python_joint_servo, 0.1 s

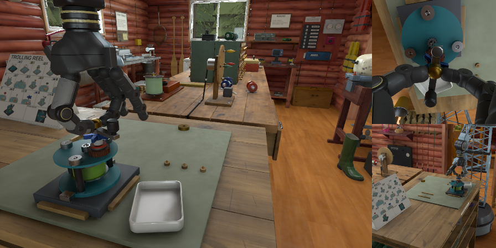R joints -18 73 -25 80 42 37 78, 814 22 1059, 0 0 -100, -25 -97 0, 16, tips 0 -20 157, 30 108 170, 0 20 158, -30 107 170. Torso joints 937. Camera 551 377 1223, 21 -91 -35, -97 -23 1
arm.servo_j([-0.308, 1.273, -0.437, 1.394, 0.737, 0.643, 1.366])
arm.gripper.move(0.016)
arm.move_thumb(0.000, -0.020, 0.157)
arm.move_index(0.030, 0.108, 0.170)
arm.move_middle(0.000, 0.020, 0.158)
arm.move_ring(-0.030, 0.107, 0.170)
torso.move(0.937)

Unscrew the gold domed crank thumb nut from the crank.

arm.servo_j([-0.255, 1.254, -0.354, 1.386, 0.606, 0.612, 1.020])
arm.gripper.move(0.001)
arm.move_thumb(0.000, -0.014, 0.154)
arm.move_index(0.030, 0.100, 0.175)
arm.move_middle(0.000, 0.010, 0.154)
arm.move_ring(-0.030, 0.099, 0.175)
